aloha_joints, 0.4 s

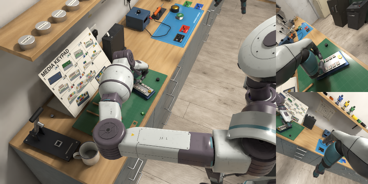R joints 102 132 -47 130 112 -70 12, 327 -562 404, 0 0 -100, 100 -9 0, 119, tips 21 -14 152, 30 130 154, 6 130 155. L joints 109 20 -89 92 102 -60 -36, 654 -163 69, 1 6 -100, 23 97 6, 1, tips 24 -42 133, 27 -71 136, 9 -55 82. Torso joints 440. Camera 261 696 1097, 27 -58 -77, -90 -43 1
[1.903, 0.350, -1.559, 1.607, 1.778, -1.046, -0.636, 0.01, 0.024, -0.042, 0.133, 0.027, -0.071, 0.136, 0.009, -0.055, 0.082, 1.778, 2.297, -0.815, 2.264, 1.949, -1.229, 0.206, 1.00, 0.021, -0.014, 0.152, 0.030, 0.130, 0.154, 0.006, 0.130, 0.155, 0.440]

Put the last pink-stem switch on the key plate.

[1.886, 0.328, -1.568, 1.585, 1.760, -1.024, -0.643, 0.00, 0.025, -0.045, 0.131, 0.027, -0.068, 0.134, 0.009, -0.055, 0.082, 1.780, 2.297, -0.820, 2.263, 1.950, -1.227, 0.203, 1.00, 0.021, -0.014, 0.152, 0.030, 0.130, 0.154, 0.006, 0.130, 0.155, 0.440]
